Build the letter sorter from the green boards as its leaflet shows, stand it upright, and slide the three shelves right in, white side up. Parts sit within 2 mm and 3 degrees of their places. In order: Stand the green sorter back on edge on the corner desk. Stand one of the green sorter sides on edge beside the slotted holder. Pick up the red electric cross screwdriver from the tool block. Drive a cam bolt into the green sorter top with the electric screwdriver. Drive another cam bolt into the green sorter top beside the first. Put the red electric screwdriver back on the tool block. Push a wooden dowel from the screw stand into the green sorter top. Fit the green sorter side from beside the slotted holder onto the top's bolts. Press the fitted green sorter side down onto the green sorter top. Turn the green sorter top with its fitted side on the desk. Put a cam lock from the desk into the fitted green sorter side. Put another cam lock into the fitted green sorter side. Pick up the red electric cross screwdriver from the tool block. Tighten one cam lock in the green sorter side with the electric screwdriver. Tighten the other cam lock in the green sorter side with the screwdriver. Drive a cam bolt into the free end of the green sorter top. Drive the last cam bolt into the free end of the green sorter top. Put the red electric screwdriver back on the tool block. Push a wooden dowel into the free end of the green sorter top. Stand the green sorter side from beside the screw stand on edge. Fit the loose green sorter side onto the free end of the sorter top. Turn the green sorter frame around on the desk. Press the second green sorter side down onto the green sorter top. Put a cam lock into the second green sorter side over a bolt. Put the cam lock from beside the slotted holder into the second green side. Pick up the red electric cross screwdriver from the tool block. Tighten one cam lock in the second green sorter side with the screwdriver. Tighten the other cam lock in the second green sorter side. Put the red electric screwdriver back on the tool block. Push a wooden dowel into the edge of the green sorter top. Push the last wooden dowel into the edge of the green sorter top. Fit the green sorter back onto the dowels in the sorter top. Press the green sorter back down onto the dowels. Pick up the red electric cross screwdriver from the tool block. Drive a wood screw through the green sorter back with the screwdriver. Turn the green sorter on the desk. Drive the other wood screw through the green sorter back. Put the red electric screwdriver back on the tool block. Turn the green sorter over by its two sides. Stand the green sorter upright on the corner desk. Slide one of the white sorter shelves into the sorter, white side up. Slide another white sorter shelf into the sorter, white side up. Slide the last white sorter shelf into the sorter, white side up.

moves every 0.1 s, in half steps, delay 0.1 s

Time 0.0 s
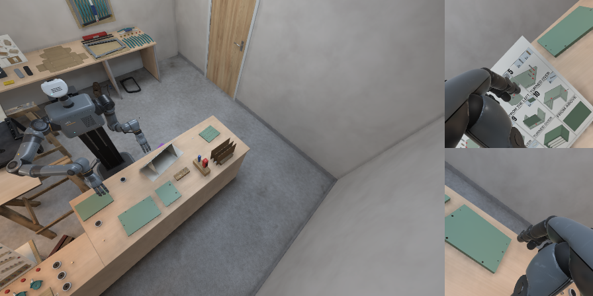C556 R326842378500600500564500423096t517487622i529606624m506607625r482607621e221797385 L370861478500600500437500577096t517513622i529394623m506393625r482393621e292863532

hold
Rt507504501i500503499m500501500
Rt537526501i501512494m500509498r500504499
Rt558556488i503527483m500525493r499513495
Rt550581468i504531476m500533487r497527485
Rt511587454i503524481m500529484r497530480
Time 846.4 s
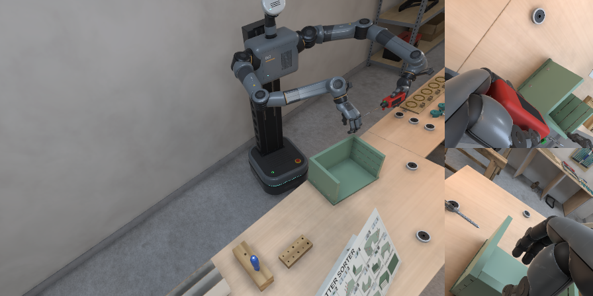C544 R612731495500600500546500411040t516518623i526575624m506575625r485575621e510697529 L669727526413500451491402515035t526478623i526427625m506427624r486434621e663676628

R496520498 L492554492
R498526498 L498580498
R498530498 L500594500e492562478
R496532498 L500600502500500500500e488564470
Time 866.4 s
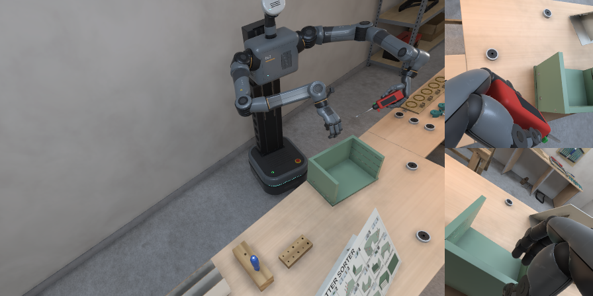C544 R587727489501600497540497408036t516520623i526573625m506573625r485573621e489700526 L661720521416554501460435565034t527478623i526427625m506427624r486434621e662676623

R408432483498506500500e426470501 L494446492486524476500
R408430481500506500500e428464505 L492450488486524476500e496478490
R406430481500508500500 L490454484486524476500
R406430481498508500500 L490458480486522476500
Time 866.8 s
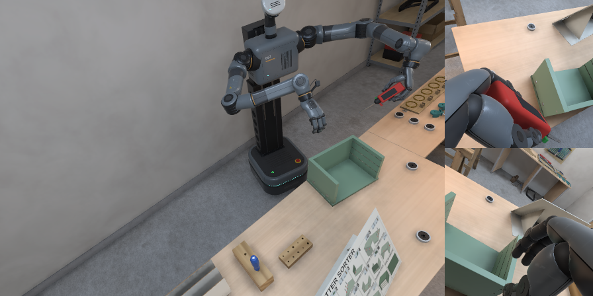C544 R567712485502600496535495407036t516520623i526573625m506573625r485573621e473694526 L660709519428569509462450578034t528478623i526426625m506428624r486434621e661672622

R408430481498508502500 L486462478486524476500
R410430481498508502500 L486466476486524476500
R410430483498508500500 L486470472486522476500
R408430483498508500500 L482474466486522476500
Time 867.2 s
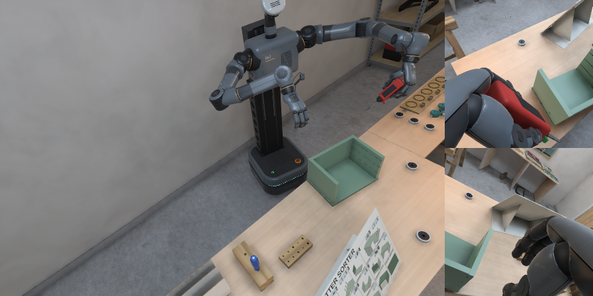C544 R547696481502600493530493405036t516520623i526573625m506573625r485573621e459687530 L658702514444582513469466589034t528478623i526426625m506428624r486434621e660669618

R408430483498506500500e446460528 L480478464488524476500
R408430481498506500500e450460530 L480482462488524476500
R408430481498508500500e454462530 L480488458486522474500
R410430483498508500500 L478490454484522474500
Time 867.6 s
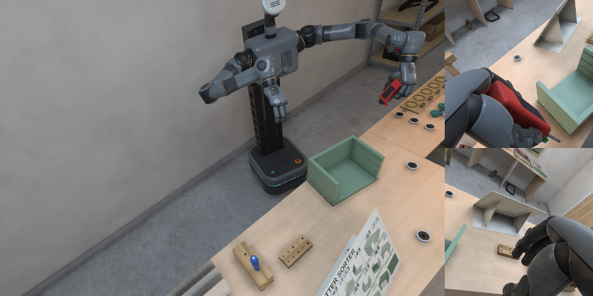C544 R524679476502600491524491403036t516520623i526573625m506573625r485573621e444677538 L655698504466593512482481597034t528478623i526426625m506428624r486434621e658668610

R410430483498508500500 L476494452486524476500
R410430483498508500500 L476494450486524476500
R408430483498508500500 L476498452486522476500
R410432483498506500500 L478498456488520478500
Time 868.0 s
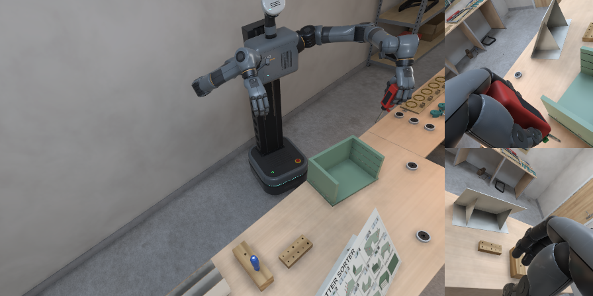C544 R507666472502599490519490402036t516520623i526573625m506573625r485573621e438672543 L651698494484598507496492600034t528478623i526426625m506428624r486434621e655669604

R416436485498506500500 L482498464490518482500t500455479i497533488m500513495
R428444487498506500500 L486496470490514486500
R446458490498506500500 L490498478492510490500
R466470494 L492498486496506492500
